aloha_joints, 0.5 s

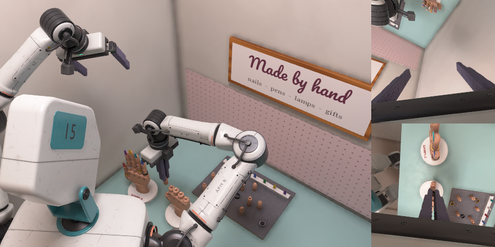R joints 122 39 -106 114 -65 85 15, 386 -145 998, 0 0 -100, 82 -58 0, 6. L joints 151 2 -101 47 -60 97 -128, 496 15 1379, 56 -10 -82, -5 99 -15, 128. Torso joints 320. Base. Camera -338 -342 1930, 73 11 -68, 9 -99 -6
[2.631, 0.037, -1.764, 0.821, -1.048, 1.692, -2.226, 1.00, 2.135, 0.678, -1.856, 1.982, -1.137, 1.481, 0.265, 0.04, 0.320, 0.000, 0.000, 0.000]

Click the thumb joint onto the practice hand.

[2.631, 0.038, -1.764, 0.821, -1.049, 1.692, -2.226, 1.00, 2.104, 0.678, -1.875, 2.000, -1.177, 1.450, 0.282, 0.00, 0.320, 0.000, 0.000, 0.000]
